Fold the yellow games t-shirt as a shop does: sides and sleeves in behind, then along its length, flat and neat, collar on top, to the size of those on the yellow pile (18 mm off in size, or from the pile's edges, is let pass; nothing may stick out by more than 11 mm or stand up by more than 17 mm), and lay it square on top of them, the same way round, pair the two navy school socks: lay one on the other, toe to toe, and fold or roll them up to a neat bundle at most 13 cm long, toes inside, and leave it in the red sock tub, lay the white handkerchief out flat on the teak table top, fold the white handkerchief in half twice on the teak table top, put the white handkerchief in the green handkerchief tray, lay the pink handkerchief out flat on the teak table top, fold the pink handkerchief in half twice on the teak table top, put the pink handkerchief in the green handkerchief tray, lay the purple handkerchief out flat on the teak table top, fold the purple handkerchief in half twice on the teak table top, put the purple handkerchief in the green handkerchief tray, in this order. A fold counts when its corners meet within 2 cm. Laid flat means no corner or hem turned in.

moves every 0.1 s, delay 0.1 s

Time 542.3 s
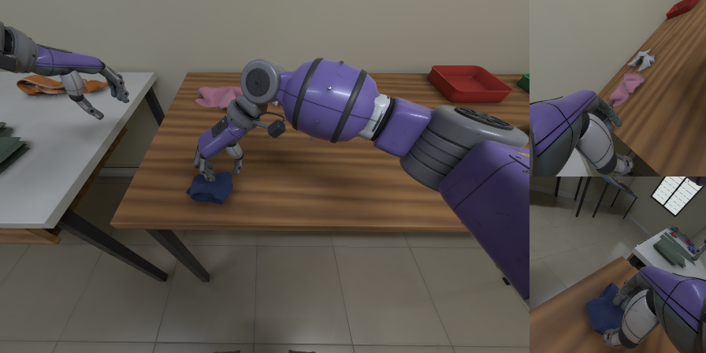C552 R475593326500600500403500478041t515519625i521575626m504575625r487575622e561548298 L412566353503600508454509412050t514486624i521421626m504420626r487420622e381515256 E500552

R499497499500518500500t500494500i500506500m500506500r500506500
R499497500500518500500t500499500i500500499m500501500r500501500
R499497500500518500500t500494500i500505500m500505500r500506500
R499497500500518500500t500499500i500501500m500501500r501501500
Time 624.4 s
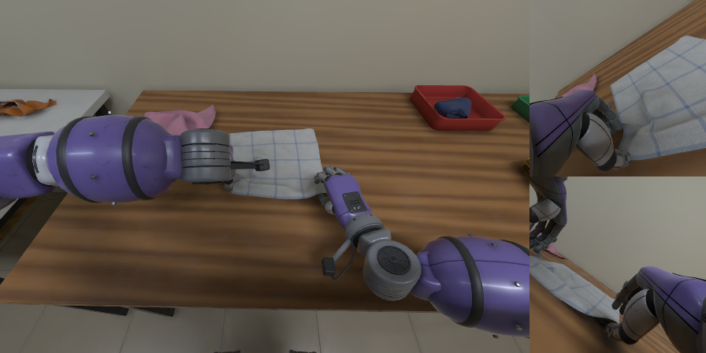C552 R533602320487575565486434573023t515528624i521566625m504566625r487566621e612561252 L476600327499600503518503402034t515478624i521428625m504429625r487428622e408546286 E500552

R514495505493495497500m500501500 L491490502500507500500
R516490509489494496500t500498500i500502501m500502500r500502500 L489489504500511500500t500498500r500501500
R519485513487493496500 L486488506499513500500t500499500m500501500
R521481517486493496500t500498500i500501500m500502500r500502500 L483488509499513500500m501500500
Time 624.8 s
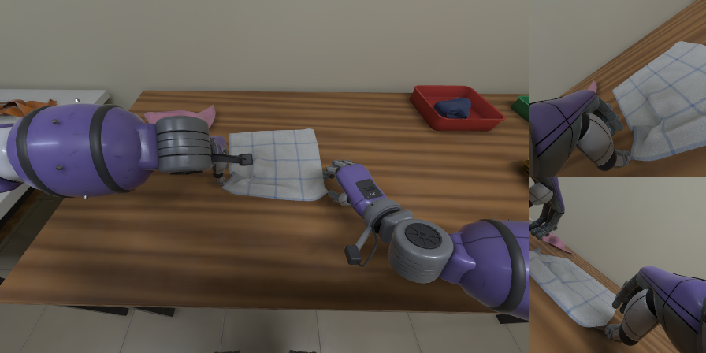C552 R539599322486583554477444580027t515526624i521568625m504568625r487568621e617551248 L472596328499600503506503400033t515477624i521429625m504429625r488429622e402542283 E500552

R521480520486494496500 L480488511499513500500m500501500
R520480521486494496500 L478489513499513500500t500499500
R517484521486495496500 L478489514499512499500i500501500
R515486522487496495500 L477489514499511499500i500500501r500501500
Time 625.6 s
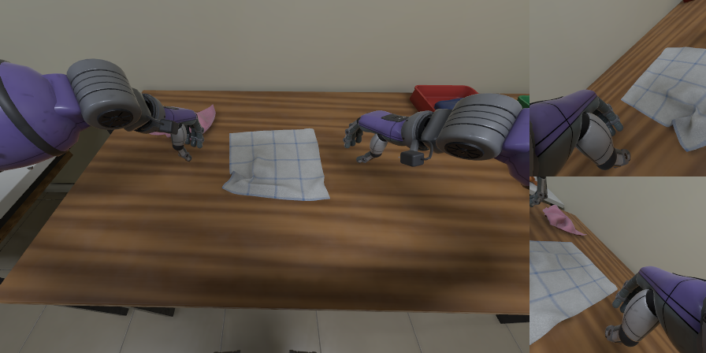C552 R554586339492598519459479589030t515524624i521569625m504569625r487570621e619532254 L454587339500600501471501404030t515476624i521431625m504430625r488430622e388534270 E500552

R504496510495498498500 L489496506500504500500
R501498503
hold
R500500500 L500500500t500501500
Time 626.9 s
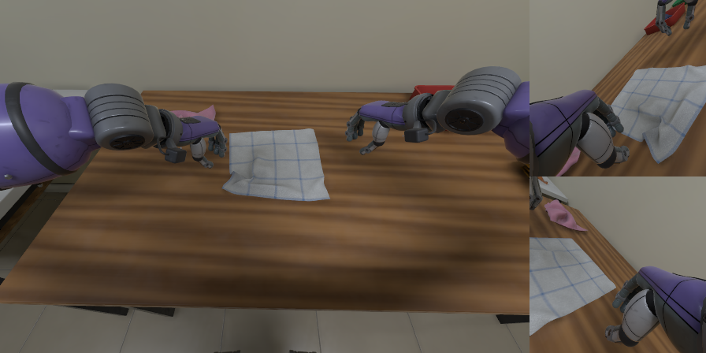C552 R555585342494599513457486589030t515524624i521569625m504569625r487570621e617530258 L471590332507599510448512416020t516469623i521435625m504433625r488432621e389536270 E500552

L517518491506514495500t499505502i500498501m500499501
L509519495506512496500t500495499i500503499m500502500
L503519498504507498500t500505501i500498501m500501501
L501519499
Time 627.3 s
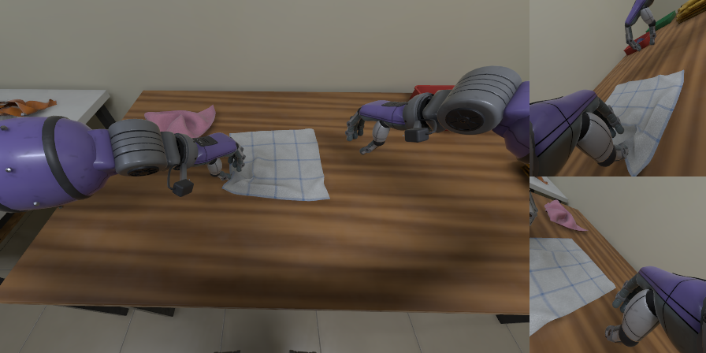C552 R555585342494599513457486589030t515524624i521569625m504569625r487570621e617530258 L480597329516597516433523429018t515468624i521436625m504434625r488434621e390542270 E500552

L500517500
L500514500
L500507498
L499503496
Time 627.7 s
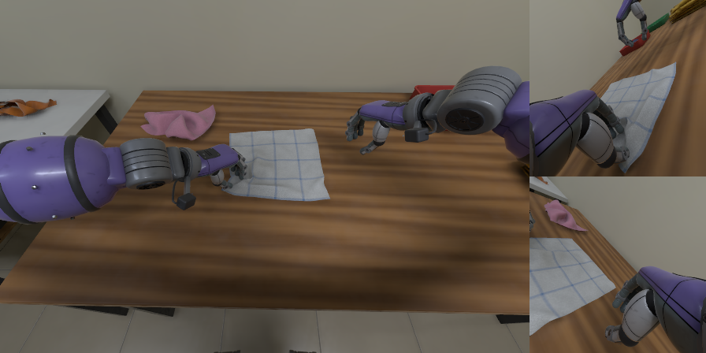C552 R555585342494599513457486589030t515524624i521569625m504569625r487570621e617530258 L480604328517597517432524431022t515472624i521435625m504435625r488434621e390546269 E500552

L499502494
L499501492t500502501
L498501491
L498501490
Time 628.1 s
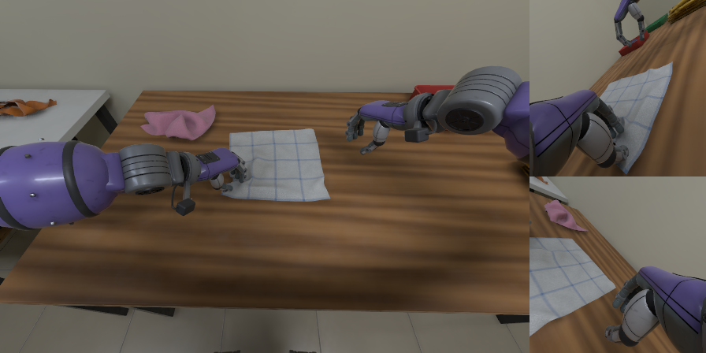C552 R555585342494599513457486589030t515524624i521569625m504569625r487570621e617530258 L480605326517597517432524431020t515470624i521435625m504435625r488434621e390547268 E500552

L499501490t500503501
L499501490t500504501
L499501490e496497496
L498501491t500504501
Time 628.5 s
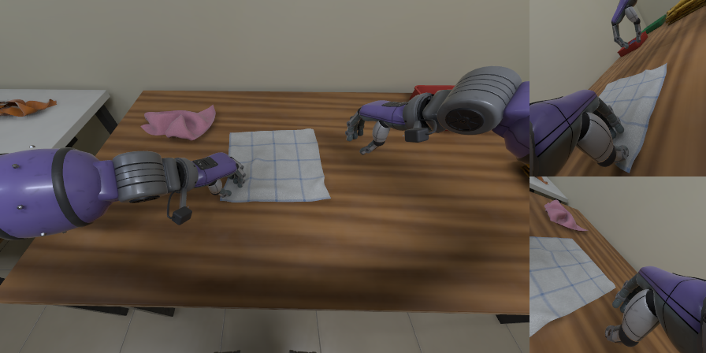C552 R555585342494599513457486589030t515524624i521569625m504569625r487570621e617530258 L479605322517597517432524431020t515470624i521435625m504435625r488434621e388547266 E500552

L499501493t501505501
L499501495
L499497497t501505501
L500493499
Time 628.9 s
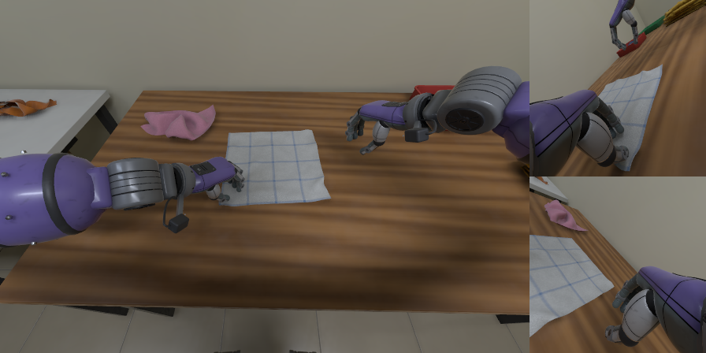C552 R555585342494599513457486589030t515524624i521569625m504569625r487570621e617530258 L479604319517597517432524431021t515471624i521435625m504435625r488434621e387546264 E500552

L500488500t500502500
L500486500499499500500t500498500i500499500
L499486501498496500500t500497499
L498485504497493501500t500498500m500499500r500499500
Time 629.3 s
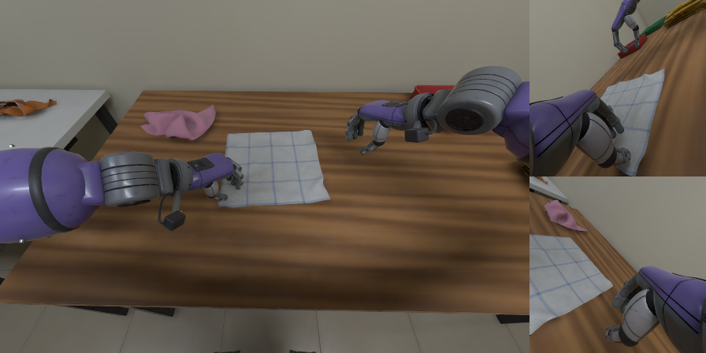C552 R555585342494599513457486589030t515524624i521569625m504569625r487570621e617530258 L479600319517597517432524430025t515474625i521435625m504435625r488434621e386544264 E500552

L494486510496490503500
L489486516496488503500t500501500i500499500
L484486522495487503500m500499500
L481487527495487503500r500499500
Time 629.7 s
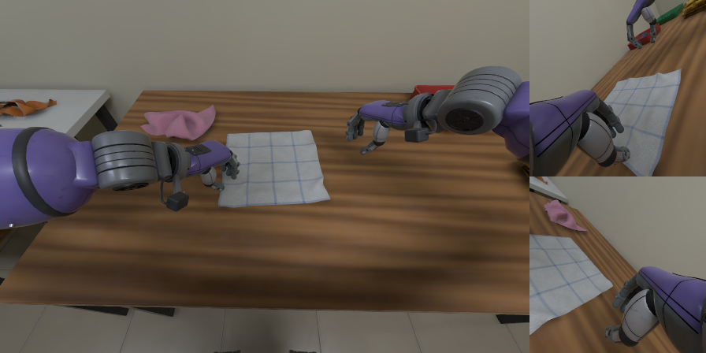C552 R555585342494599513457486589030t515524624i521569625m504569625r487570621e617530258 L476594322512598514442518421024t515473625i521434625m504434626r488433621e387542266 E500552

L480489530496488503500
L478490531496489503500i500499500m500499500
L479491529497490503500e504489508
L482493525497492502500
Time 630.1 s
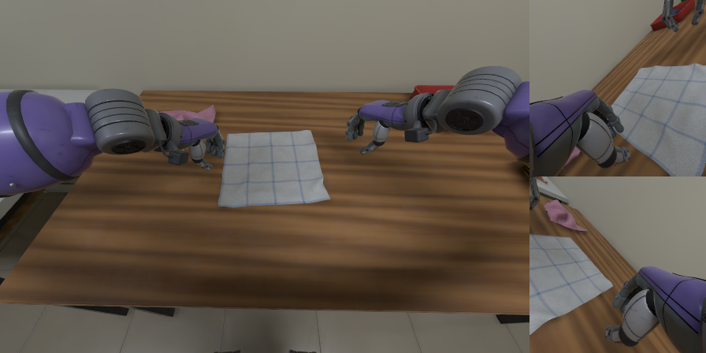C552 R555585342494599513457486589030t515524624i521569625m504569625r487570621e617530258 L467589335506599508457510410025t515473625i521433626m504433626r488432621e389538270 E500552

L489496515
L495499506500498501500
hold
hold
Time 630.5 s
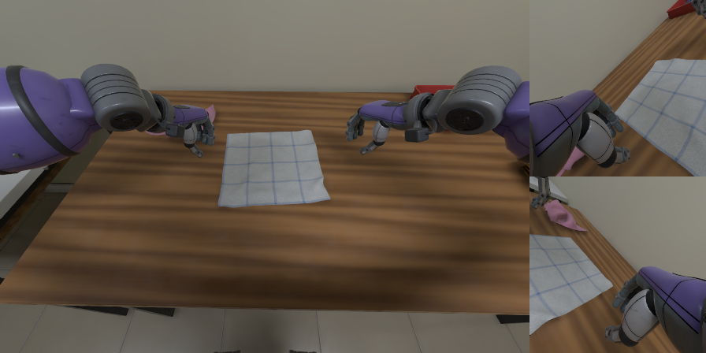C552 R555585342494599513457486589030t515524624i521569625m504569625r487570621e617530258 L461587341503600506464507407026t515473625i521433626m504432626r488432622e390536271 E500552

R495500508499502500500 L504500507500499500500
R488500517498504500500t500501500i500501500r500499500 L508500515499497500500
R483502524498505500500i500500501m500499500 L510501522499495500500
R481502527498505499500i500499500 L511501525499494500500
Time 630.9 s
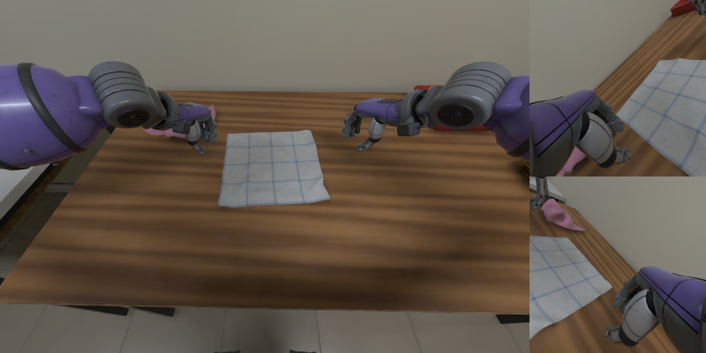C552 R553585346494599512459487590030t515524624i521569625m504569625r487570621e615530262 L463587345503600506466506406026t515473625i521433626m504432626r488432622e392536274 E500552

R479503530498506499500t500505499i500498500 L513502527499493501500
R478503531498507499500t500501500m500499500r500499500 L513502529499492501500i500501500m500501500
R478506532498508499500t500504500i500497500 L513504529500491500500
R479507531498509499500t500499500i500499500m500499500r500499500 L513505528500491500500e528501520
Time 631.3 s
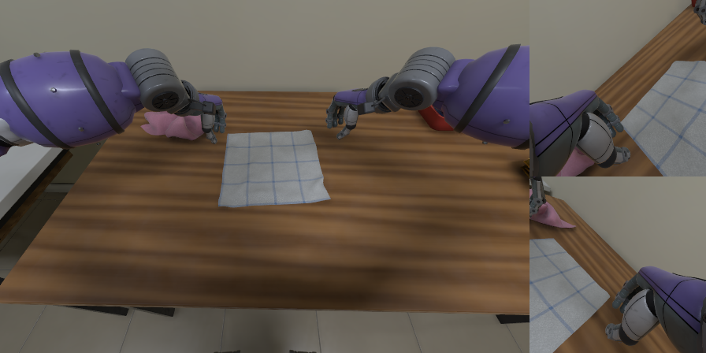C552 R544586358496600508468491594025t515527624i521568625m504568625r487569621e605531276 L468588356501600504476504403026t515473625i521433626m504433626r488432622e402537284 E500552

R479508530497510499500t500504500i500498500m500499500 L513506527499490501500e529500519
R482509526497509499500t500499500i501500500m500499500r500499500 L511506524499490501500t500499500r500501500e528502516
R484511522498509499500 L509508520499490500500e525503513
R488511517498509499500m500499500r500498500 L507508516499490500500i500501500m500501500
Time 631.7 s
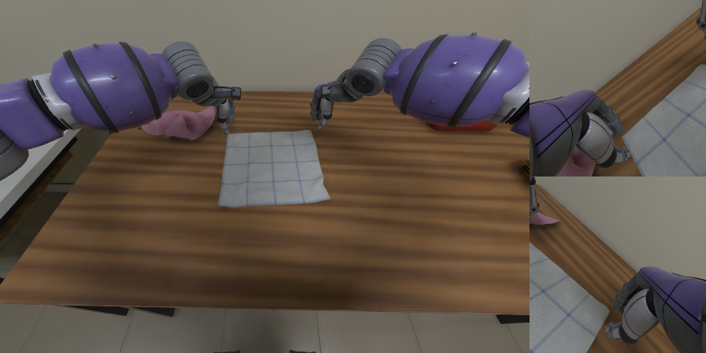C552 R536590370498600504480496598022t515529624i521566625m504567625r487568621e591532288 L473591367500600502490502401025t515473625i521433626m504433626r488433621e414538291 E500552

R492512511497509499500 L505509511499490501500
R496511507498509499500i499500500 L503509506500492501500
R499513503 L501511502500495500500
R499513501 L500512500
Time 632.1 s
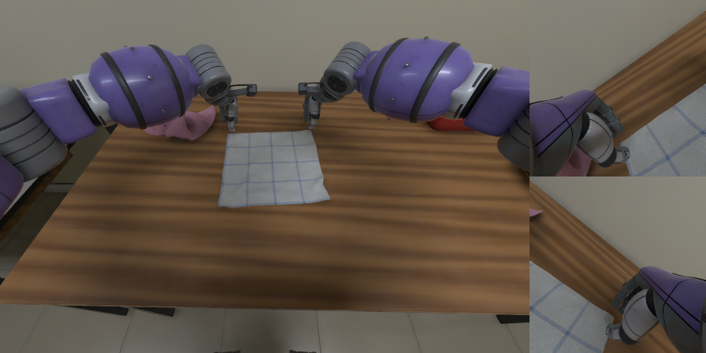C552 R532595375500600500494500600024t515527624i521566625m504566625r487566621e581535293 L476595372500600500503500400023t515472625i521434625m504434626r488433621e422540295 E500552

R500514500500500500500 L500514500
R500513500 L500514500
R500512500 L500512500
R500509500e498501501 L500510500
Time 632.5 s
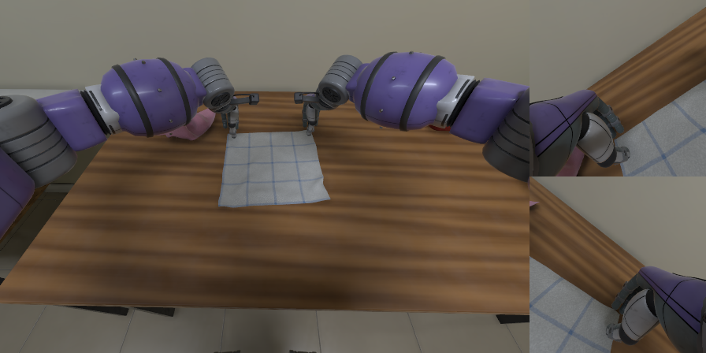C552 R532600376500600500495500600024t515527624i521566625m504566625r487566621e580538294 L476600372500600500505500400023t515472625i521434625m504434625r488433621e423543295 E500552

R500506500 L500506500
hold
hold
hold
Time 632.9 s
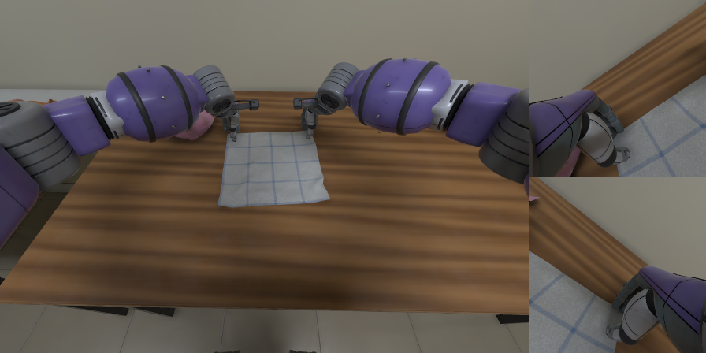C552 R532603376500600500495500600024t515527624i521566625m504566625r487566621e579538294 L476603373500600500505500400023t515472625i521434625m504434625r488433621e424544295 E500552

R500501500 L500502500
R500504500 L500505500
R500507500 L500507500
R500508500 L500507500
R500508500 L500508500
